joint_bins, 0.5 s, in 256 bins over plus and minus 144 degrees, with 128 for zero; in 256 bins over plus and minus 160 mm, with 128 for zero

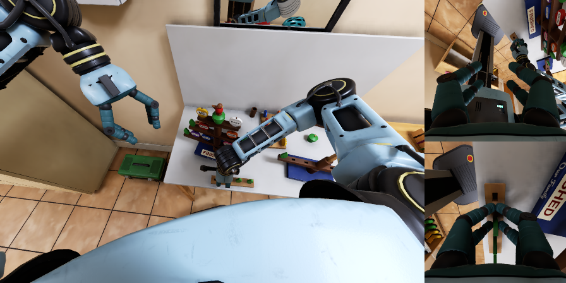R joints 77 35 -122 126 -124 66 -60, 270 -102 41, 0 0 -100, 95 -32 0, 0, tips 19 -6 131, 19 8 132, -19 12 132, -19 -11 132. L joints 91 41 -69 109 -56 105 16, 343 98 390, -37 -20 -91, 48 -88 0, 43, tips 19 29 131, 19 -30 131, -19 -30 131, -19 29 131. Torso joints 779. Base. Head -14 60. Camera 118 -16 662, 48 -12 -87, -24 -97 0

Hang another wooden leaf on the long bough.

130 129 129 131 130 130 128 0 128 127 127 128 127 126 128 121 126 128 134 126 128 128 128 128 128 128 128 98 128 128 128 128 128 128 128 128 128 128 128 128 128 128 128 128 128 128
